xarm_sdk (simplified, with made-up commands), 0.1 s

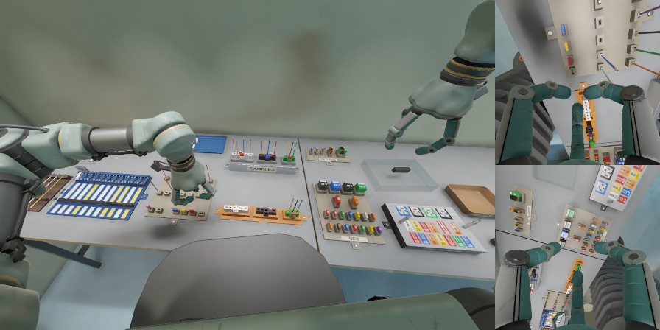R 395 -427 289, 0 0 -100, -93 36 0, 58, tips 0 -37 146, 32 19 147, -32 18 147. L 397 122 111, 0 0 -100, 98 18 0, 22, tips 0 19 133, 17 -10 133, -16 -9 132. Base. Camera 104 -9 567, 67 -6 -74, -9 -100 0
right.set_servo_cartesian([394.9, -426.7, 288.8, 179.9, -0.2, -111.4])
right.set_gripper_position(347)
right.move_thumb(0.0, -37.1, 146.4)
right.move_index(32.3, 18.9, 146.7)
right.move_middle(-31.5, 18.4, 146.6)
left.set_servo_cartesian([397.1, 121.7, 111.3, 179.9, 0.2, 100.6])
left.set_gripper_position(129)
left.move_thumb(0.0, 18.7, 132.5)
left.move_index(16.6, -9.5, 132.8)
left.move_middle(-16.1, -9.2, 132.3)
base.move(0.0, 0.0, 0.0)

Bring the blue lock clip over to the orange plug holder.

right.set_servo_cartesian([394.9, -426.7, 288.7, 179.9, -0.2, -111.4])
right.move_thumb(0.0, -37.2, 146.3)
right.move_index(32.1, 18.8, 146.7)
right.move_middle(-31.4, 17.8, 146.1)
left.set_servo_cartesian([397.5, 170.3, 89.2, 180.0, 0.1, 90.1])
left.set_gripper_position(128)
left.move_thumb(0.0, 19.5, 132.7)
left.move_index(16.4, -9.3, 132.7)
left.move_middle(-16.0, -9.1, 132.4)
base.move(0.0, 0.1, 0.0)
